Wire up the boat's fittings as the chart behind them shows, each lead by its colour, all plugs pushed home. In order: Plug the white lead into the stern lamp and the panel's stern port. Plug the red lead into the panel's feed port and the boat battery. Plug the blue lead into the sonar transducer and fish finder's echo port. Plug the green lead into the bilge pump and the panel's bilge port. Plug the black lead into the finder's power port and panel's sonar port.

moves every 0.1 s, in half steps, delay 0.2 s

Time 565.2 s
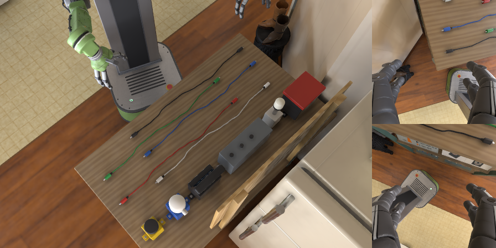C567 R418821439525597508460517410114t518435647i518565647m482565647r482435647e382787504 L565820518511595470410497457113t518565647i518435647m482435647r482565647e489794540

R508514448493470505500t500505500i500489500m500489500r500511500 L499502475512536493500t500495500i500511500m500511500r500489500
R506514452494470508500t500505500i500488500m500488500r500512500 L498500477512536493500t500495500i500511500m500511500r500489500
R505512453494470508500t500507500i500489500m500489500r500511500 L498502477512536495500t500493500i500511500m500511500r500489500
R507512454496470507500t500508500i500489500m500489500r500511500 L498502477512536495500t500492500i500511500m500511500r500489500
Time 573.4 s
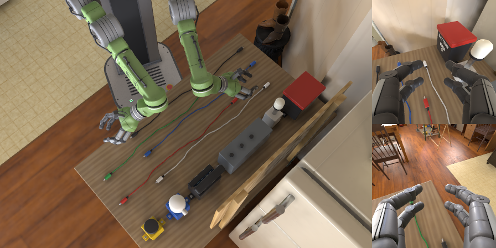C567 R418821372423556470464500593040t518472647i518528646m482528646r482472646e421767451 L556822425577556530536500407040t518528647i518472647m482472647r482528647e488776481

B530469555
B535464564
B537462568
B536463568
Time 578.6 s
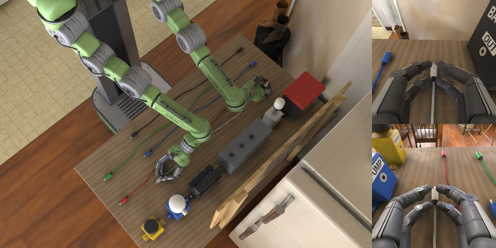C567 R469859341440556443431500573007t518488646i518511647m482511646r482489646e444800417 L580859444561556556568500426008t518512646i518488647m482488646r482512646e497804469

hold
R496502501 L497502503
R497506503e501510499 L497506503e501510499
R497508503 L499508501
R497508503 L499508501
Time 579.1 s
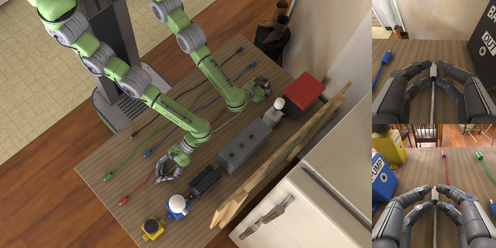C567 R469859341440556443431500573007t518488646i518511647m482511646r482489646e444800416 L580859444561556556568500426008t518512647i518488647m482488646r482512646e497804469

R499498501 L499498501m500501500
hold
Rm500501501r500500501 L499498501
hold
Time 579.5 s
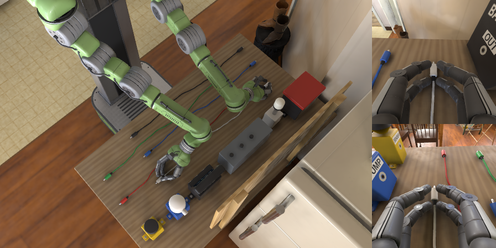C567 R469860341440556443431500573007t518488646i518511647m482511646r482488646e444801416 L580860444561556556568500426008t518512647i518488647m482488646r482512646e497806469

hold
Rr500499500
hold
R496500501
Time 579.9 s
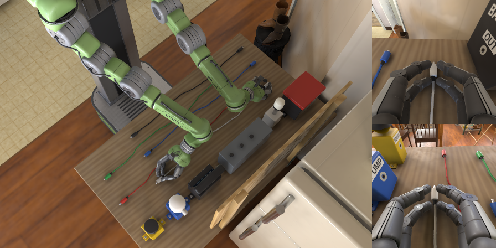C567 R469860341440556443431500573007t518488646i518511647m482512647r482488647e444801417 L580860444561556556568500426008t518512647i518488647m482488646r482512646e497806469

R493500501e502492496 L500500503e504488496
R490502498 L503500506
R488502495 L505500509r500500501
R486502494 L507500510
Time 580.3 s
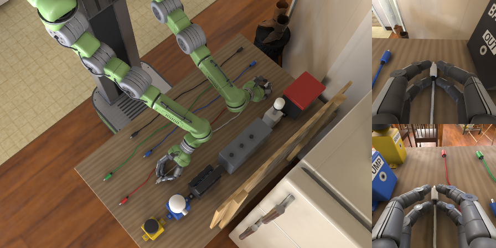C567 R469860341440556443431500572007t518488646i518511647m482512647r482488647e444801416 L580860444561556556568500426008t518512647i518488647m482488646r482512646e497805469

hold
Rm500501500
R496502501
L497502503r500501500
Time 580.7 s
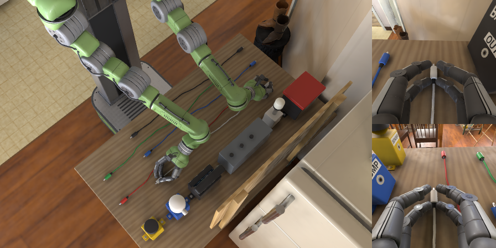C567 R467860340440556443431500573007t518488646i518511647m482511646r482488646e443801416 L581860445561556556568500426008t518512647i518488647m482488646r482511647e497805469

Lm500499500
hold
Lm500499501
Rt500505500i500495500m500496501r500504501 Lt500494500i500506500m500504501r500496501
Rr500504500
Rt500505500i500494500m500495500r500502500 Lt500494500i500506500m500502500r500495500
R496504501t500502499i500496498m500495498r500505498 L500502503500500500500t500497498i500505497m500506497r500494497
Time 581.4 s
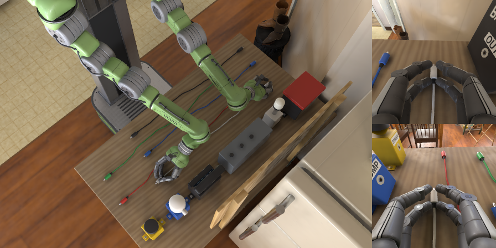C567 R467860340440556443431500572003t518491647i518509647m482511647r482489647e443801416 L581860445561556556568500426002t518508647i518490647m482489647r482511647e497805469

Rt500511494i500483490m500481490r500520490 Lt500488493i500519489m500521489r500479489
Rt500522486i500468478m500466478r500535478 Lt500482489i500527483m500529483r500471483
Rt500524485i500466476m500463475r500537475 Li500525486m500527485r500473485
Rt500530479i500459466m500455464r500545464 Lt500473482i500538471m500541470r500459470
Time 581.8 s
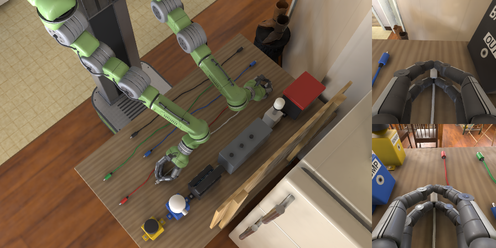C567 R467860340440556443431500573000t518494646i518505645m482509646r482491646e443801416 L581860445561556556568500426000t518505646i518494646m482491646r482509647e497805469

Ri500459466 Lt500469478i500542465m500545464r500455464
Li500542465
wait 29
R497478503e496504504 L497476503e497508505
R500454503500498500500e488510511 L500452503500504500500e491510511
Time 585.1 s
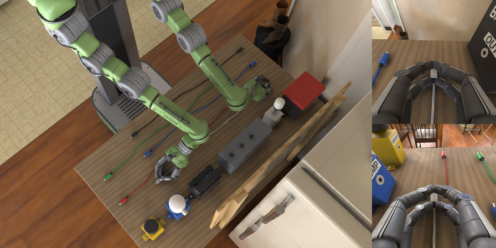C567 R467860340440556443431500573000t518495645i518504645m482509646r482491646e443801416 L581860445561556556568500426000t518504645i518495645m482491646r482509647e497805469

R511438506499486499500 L501436501503514500500
R522440513499474499500e476524533 L501436501507526499500
R529456517500466500500 L501450499509532498500
R534472517499464501500 L503468497509534498500
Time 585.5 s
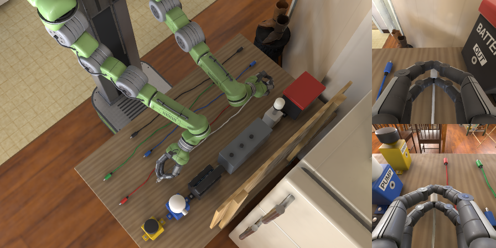C567 R470849341446557437424500565000t518495645i518504645m482509646r482491646e438805421 L582849444566555551560502420000t518504645i518495645m482491646r482509647e493807475

R539486519499464501500 L502482493510536499500
R541490522500464500500 L499486490510536499500
R541490525500462500500 L496488490510536499500
R541490528499462499500 L493488490510536499500
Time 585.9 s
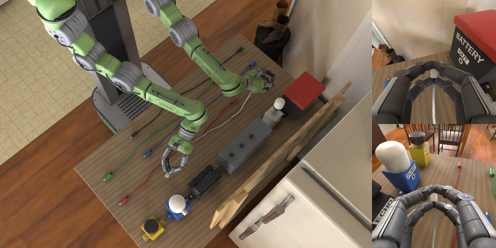C567 R477845344462556427411500546000t518495645i518504645m482509646r482491646e434809427 L583844443577552537540507409000t518504645i518495645m482491646r482509647e489810481

R542494532499464499500 L491490490509536498500
R544496533500464500500 L488492487507536499500
R543496536500462500500 L487494485508536500500
R545494538500462500500 L487494485510536499500
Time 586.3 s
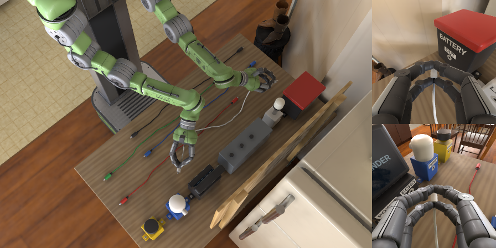C567 R487844350483556419402500521000t518495645i518504645m482509646r482491646e429813433 L582842440585550519515513402000t518504645i518495645m482491646r482509647e483814488

R546496542500464500500 L482496486509538498500
R546496545499464499500 L478498485507538499500
R544498549499462499500 L475500485508536500500
R545496551500462500500 L474498483510536499500
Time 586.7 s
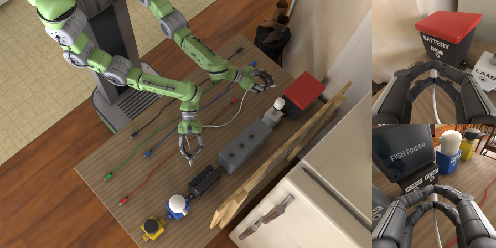C567 R500843359508556417401500490000t518495645i518504645m482509646r482491646e423817439 L578841435587549496484520403000t518504645i518495645m482491646r482509647e476818498

R545498553500464500500 L473500484510536499500
R545500553501464499500 L471504486508536500500
R545500556501462499500 L470504484507536499500
R544500558500462500500 L467504484507536499500
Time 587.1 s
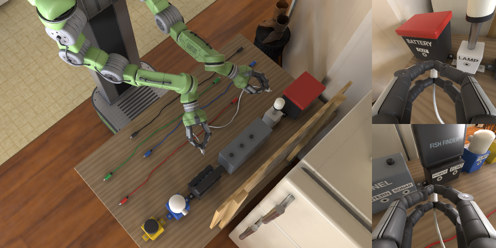C567 R509843369527556422406500467000t518495645i518504645m482509646r482491646e419819442 L573841431584550480463526411000t518504645i518495645m482491646r482509647e472818503

R545504559500462500500 L466510483508536500500
R547508555501464499500 L468514480508536500500
R545520538501470499500 L483522475507530499500
R543528515501478499500 L497530470504522499500
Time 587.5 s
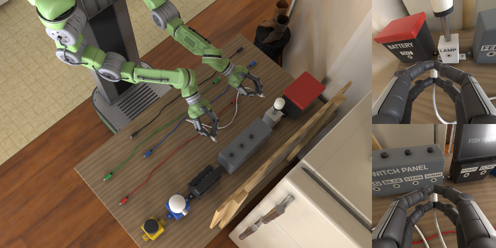C567 R521844383550556434420500440000t518495645i518504645m482509646r482491646e416820445 L566844426575552459439532428000t518504645i518495645m482491646r482509647e468818510

R533530495500488500500 L509532471503512500500
R521524484 L512526478
R508514488 L509512489
hold
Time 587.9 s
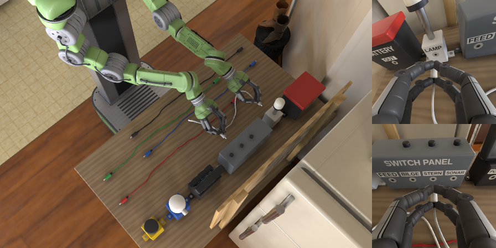C567 R528849385556556439427500432000t518495645i518504645m482509646r482491646e418821444 L567849421571553453432534435000t518504645i518495645m482491646r482509647e470819508

L497496503
R497498503
hold
hold
